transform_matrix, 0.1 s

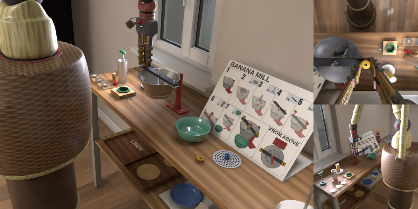R 520 8 224, 1 0 -100, 10 99 0, 26. Base. Camera -289 -886 665, 62 62 -48, 73 -69 5
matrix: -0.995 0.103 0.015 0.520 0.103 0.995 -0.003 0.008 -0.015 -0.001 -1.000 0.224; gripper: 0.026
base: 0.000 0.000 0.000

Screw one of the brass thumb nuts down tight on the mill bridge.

matrix: -0.830 0.557 0.008 0.518 0.557 0.830 -0.002 0.008 -0.008 0.003 -1.000 0.227; gripper: 0.000
